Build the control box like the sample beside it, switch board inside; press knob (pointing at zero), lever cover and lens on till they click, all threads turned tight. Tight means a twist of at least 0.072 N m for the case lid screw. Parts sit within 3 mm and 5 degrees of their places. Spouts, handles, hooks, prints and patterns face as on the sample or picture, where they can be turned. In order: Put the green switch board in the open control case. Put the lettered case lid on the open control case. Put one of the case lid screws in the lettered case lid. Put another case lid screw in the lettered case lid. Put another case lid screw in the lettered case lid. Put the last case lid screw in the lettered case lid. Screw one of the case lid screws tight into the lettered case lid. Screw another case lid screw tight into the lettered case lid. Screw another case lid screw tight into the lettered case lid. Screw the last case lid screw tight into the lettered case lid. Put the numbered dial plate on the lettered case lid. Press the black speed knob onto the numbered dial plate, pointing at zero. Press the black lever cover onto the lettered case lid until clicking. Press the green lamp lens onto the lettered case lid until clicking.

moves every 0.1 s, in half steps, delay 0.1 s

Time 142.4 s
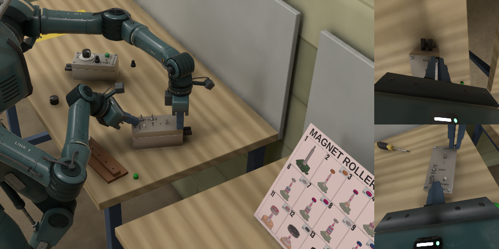C539 R468793614567565534546500411000e432763520 L500793611500600500491500400008e450740667

L502502499500612500500
L502502499500612500500
L502502499500614500500
L502502499500614500500
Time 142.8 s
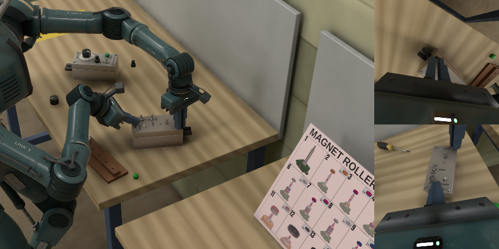C539 R468793614567565534546500411000e432763520 L500793611500600500420500440008e450739667

L503502501501612502500
L501502502501612502500
L501502502500612500500
L500502500498612501500
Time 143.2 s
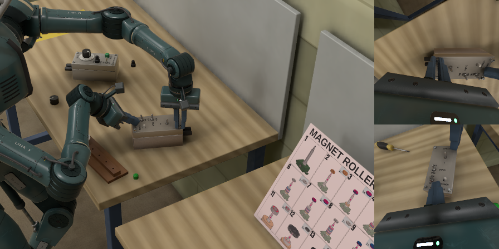C539 R468793614567565534546500411000e432763520 L500793611500600500402500519008e450739667

L500502500500612500500
L500502500500612500500
L501502502501612502500
L501502502501612502500
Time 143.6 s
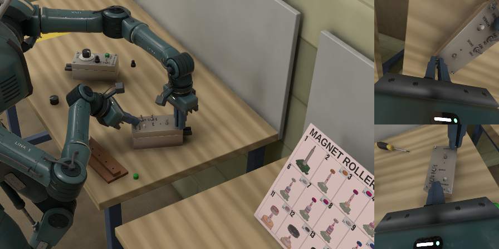C539 R468793614567565535546500411000e432763520 L500793611501600500448501585008e450738668

L500502500500612500500
L500502500500612500500
L500502500501612502500
L500502500501604502505
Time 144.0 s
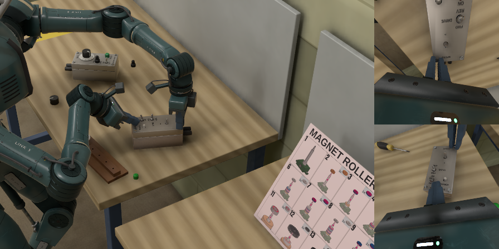C539 R468793614567565535546500411000e432763520 L500793611501600500528500596008e450738668

L501502502500566500500
L501502502500524500500
hold
hold
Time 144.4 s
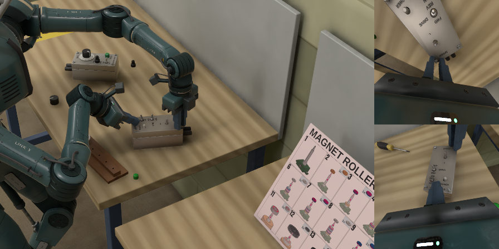C539 R468793614567565534546500411000e432763520 L500794611500600500563500578013e450738668

hold
L502500499500454500500
L502500499500408500500
L502502499500390500500
L502502499500388500500
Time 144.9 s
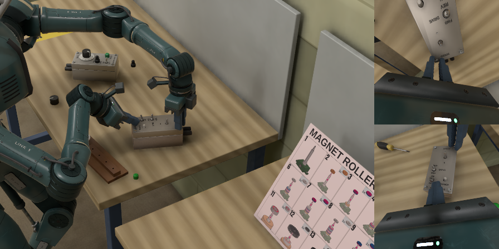C539 R468793614567565534546500411000e432763520 L500793611500600500525500597013e450738667

L502502499500388500500
L501502502500388500500
L501502502500388500500
L503500501500388500500
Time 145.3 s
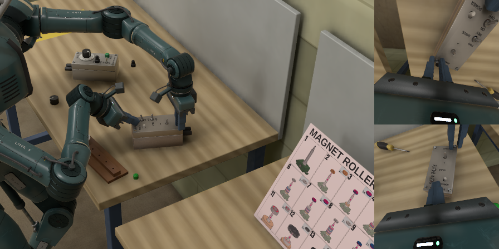C539 R468793614567565534546500411000e432763520 L500794611500600500445500583013e450738667

L502500499500388500500
L502502499500388500500
L500502500500388500500
L501500502500388500500
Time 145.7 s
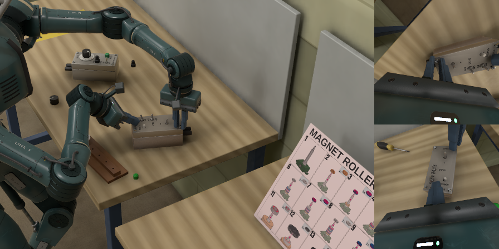C539 R468793614567565534546500411000e432763520 L500794611500600500403500525013e450739667

L503500501500388500500
L502502499500388500500
L502502499500388500500
L502502499500388500500
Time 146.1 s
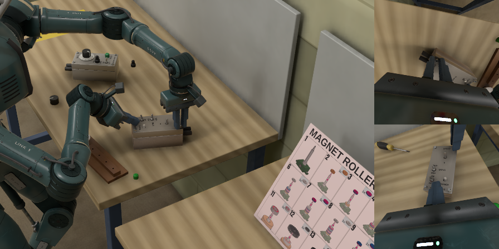C539 R468793614567565534546500411000e432763520 L500793611500600500422500437013e450739667

L503502501500388500500
L500502500500388500500
L500502500500388500500
L502502499500388500500
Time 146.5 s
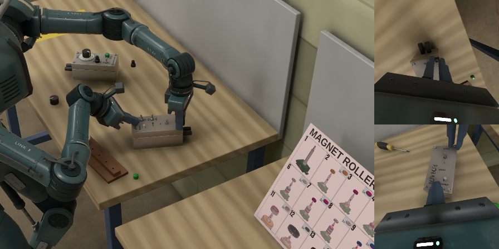C539 R468793614567565534546500411000e432763520 L500793611500600500484500401013e450740667

L503502501500388500500
L503500501500388500500
L501500502500388500500
L500500500500388500500
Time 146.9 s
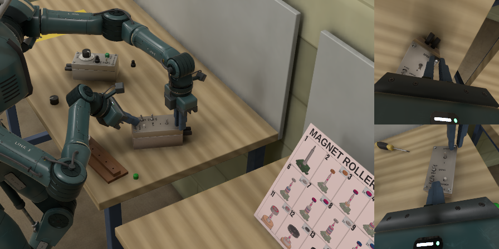C539 R468793614567565534546500411000e432763520 L500793611500600500570499428013e450741667

L502502499501388502500
L502502499501388502500
L502502499500388500500
L500502500500396500500
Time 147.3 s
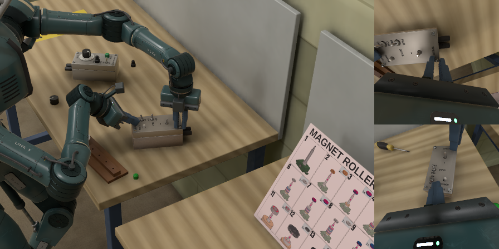C539 R468793614567565534546500411000e432763520 L500793611500600500600500503013e450742667

L501502502500434500500
L502502499500476500500
L502500499500496500500
L502502499500500500496
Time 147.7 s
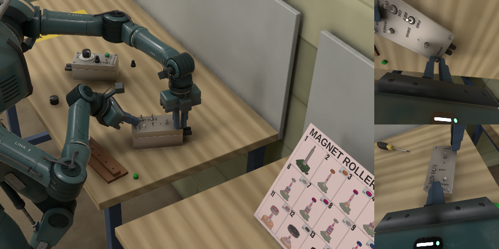C539 R468793614567565534546500411000e432763520 L500793611500600500591500542013e450742667

hold
L501502502500500500497
hold
hold
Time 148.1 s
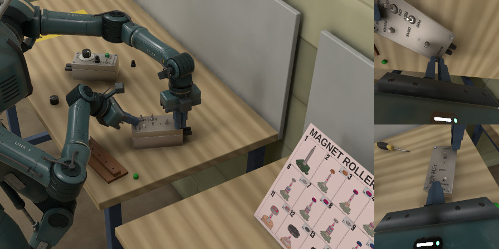C539 R468793614567565534546500411000e432763520 L500793611500600500591500542008e450742667

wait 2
L501502502501546502500
L501502502501594502500
L502502499500612500500
L502502499500612500500
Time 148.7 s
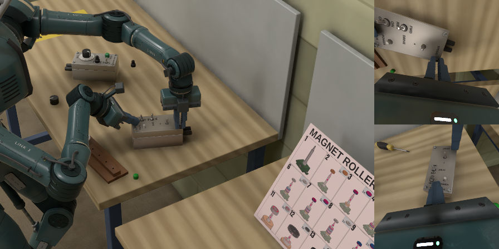C539 R468793614567565534546500411000e432763520 L500793611500600500600500499008e450741667

L502502499500612500500
L503502501500612500500
L503502501500612500500
L504502500500612500500
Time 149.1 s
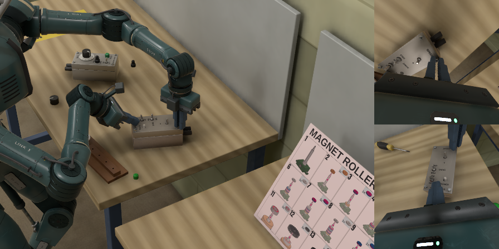C539 R468793614567565534546500411000e432763520 L500793611500600500574500433008e450741667

L504502500500612500500
L502502499500612500500
L502502499500612500500
L502502499500612500500
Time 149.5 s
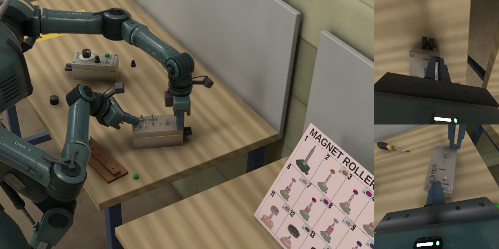C539 R468793614567565534546500411000e432763520 L500793611500600500501500400008e450740667

L502502499500612500500
L502502499501612502500
L502502499501612502500
L502502499500614500500
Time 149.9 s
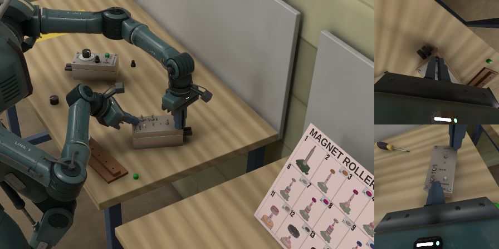C539 R468793614567565534546500411000e432763520 L500793611500600500427500432008e450739667

L502502499498612501500
L501502502498612501500
L500502500500612500500
L500502500500612500500
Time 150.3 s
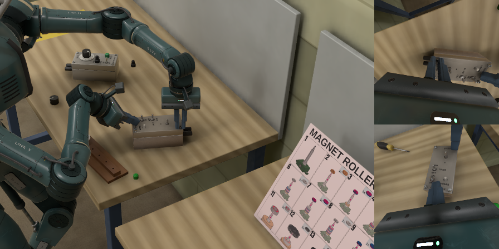C539 R468793614567565534546500411000e432763520 L500793611500600500400500509008e450739667

L500502500501612502500
L501502502501612502500
L501502502500612500500
L501502502500612500500
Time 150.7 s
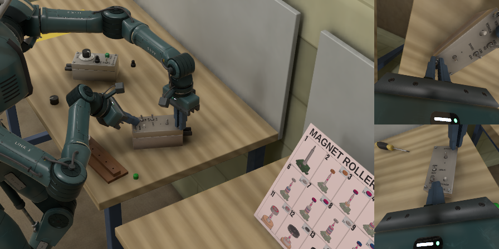C539 R468793614567565535546500411000e432763520 L500794610500600500439500579008e450738667

L500502500501612502500
L500502500501612502500
L500502500500612500500
L501502502500604500505
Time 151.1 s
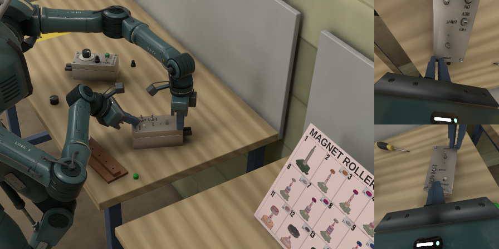C539 R468793614567565535546500411000e432763520 L500794610500600500518500598008e450738667

L501502502501566502500
L501502502501524502500
L502500499500504500500
hold
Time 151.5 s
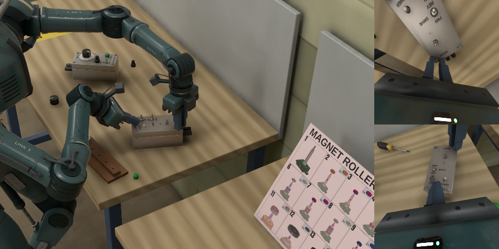C539 R468793614567565534546500411000e432763520 L500794611500600500563500578013e450738667

hold
hold
L500502500500454500500
L500502500500408500500
L501502502500390500500
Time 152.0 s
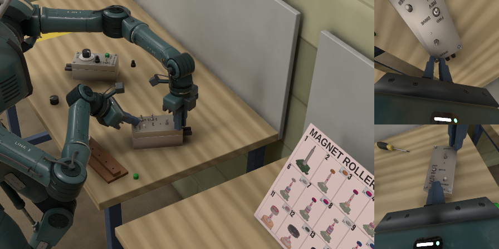C539 R468793614567565534546500411000e432763520 L500794611500600500553500585013e450737667

L503502501500388500500
L502502499500388500500
L502502499500388500500
L500502500500388500500
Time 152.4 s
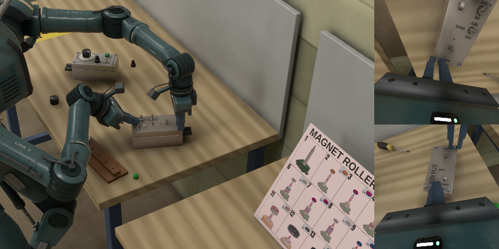C539 R468793614567565534546500411000e432763520 L500794611500600500464500593013e450738667

L500502500500388500500
L503500501500388500500
L503500501500388500500
L502502499500388500500
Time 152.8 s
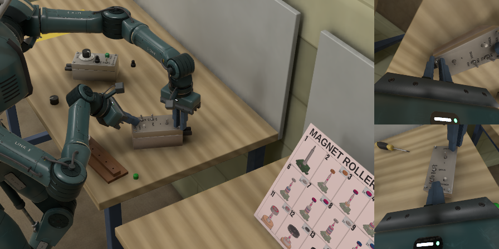C539 R468793614567565534546500411000e432763520 L500794611500600500407500536013e450738667

L502502499500388500500
L502500499500386500500
L501500502500388500500
L501502502500388500500
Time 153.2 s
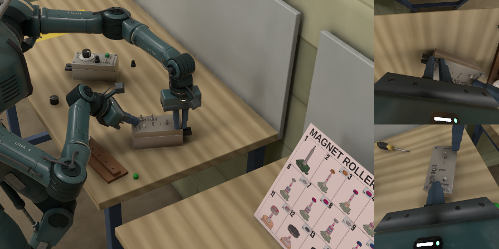C539 R468793614567565534546500411000e432763520 L500793610500600500411500455013e450739667

L501502502500388500500
L502502499500388500500
L502502499500388500500
L502502499500388500500
